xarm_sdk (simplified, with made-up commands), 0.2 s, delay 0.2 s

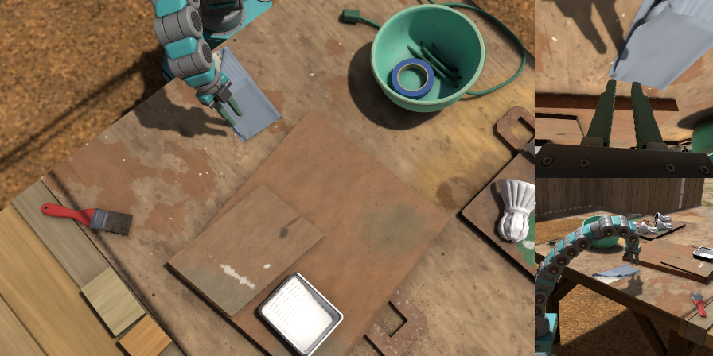R 608 88 866, 18 44 -88, -84 53 9, 20. Camera 1216 117 2256, -31 4 -95, -5 100 6
arm.set_servo_cartesian([607.5, 87.7, 866.5, 174.2, 28.2, -124.8])
arm.set_gripper_position(211)

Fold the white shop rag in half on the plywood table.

arm.set_servo_cartesian([594.6, 88.4, 865.2, 170.6, 24.8, -135.0])
